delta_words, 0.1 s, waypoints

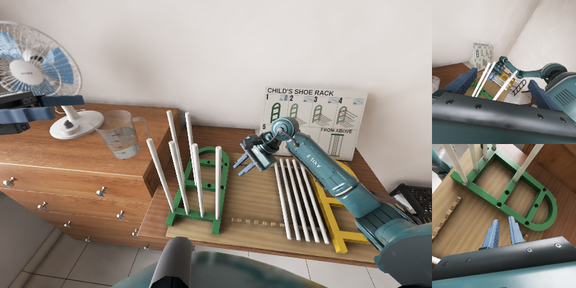R 83 466 384, -52 85 1, -53 -33 78, 21. L -301 172 301, 97 7 24, 25 -29 -92, 110. Base. Camera 582, 0 67 74, 100 0 0

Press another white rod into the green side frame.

R right 42 down 3 away 6 tipaway 6 ccw 7 tipright 8 close 4 L right 0 B499500500
